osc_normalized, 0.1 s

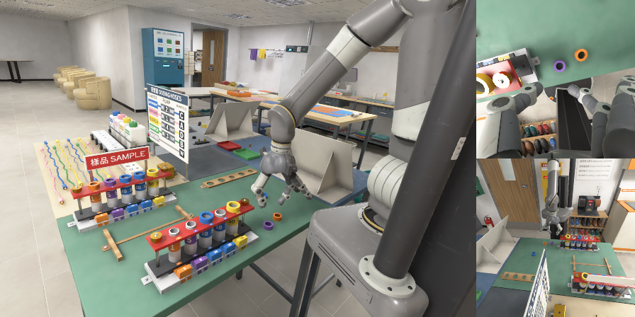R 340 165 926, 0 0 -100, 5 -100 0, 47, tips 0 -36 176, 30 120 161, 0 34 178, -30 125 157. Base. Camera -275 549 1347, 86 -35 -37, -35 -94 8

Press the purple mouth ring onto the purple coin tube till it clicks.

[0.024, -0.021, -0.068, 0.003, 0.002, -0.160, 0.38, 0.000, 0.000, 0.000, 0.000, -0.007, 0.006, 0.000, 0.000, 0.000, 0.000, 0.000, 0.000, 0.000, 0.000, 0.000]
